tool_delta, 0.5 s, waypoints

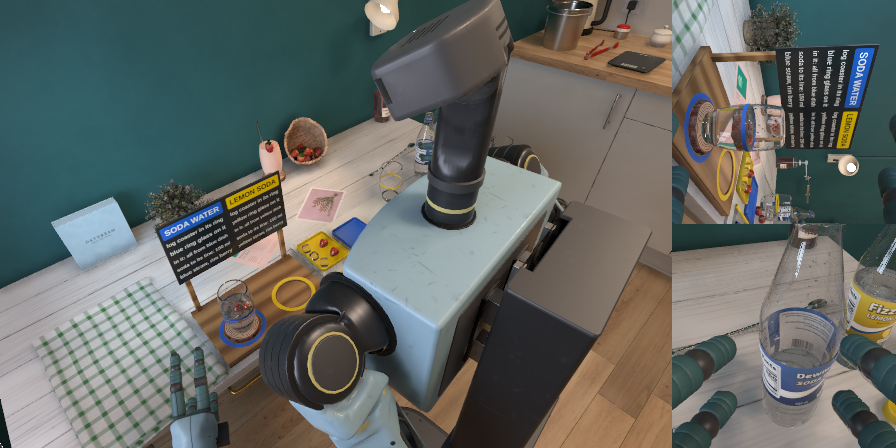R 283 679 1150, -28 42 86, 94 -7 34, 56, tips 19 -34 131, 19 38 131, -19 37 131, -19 -37 131. L -270 657 352, -29 7 96, 3 -100 8, 112, tips 19 66 131, 19 -66 131, -19 -66 131, -19 66 131. Base. Camera 823, -3 65 76, 100 4 0

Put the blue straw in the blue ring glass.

R490451409517462429487t500516500i500505500m500479500r500521500 L500500500500500500500 B500500500
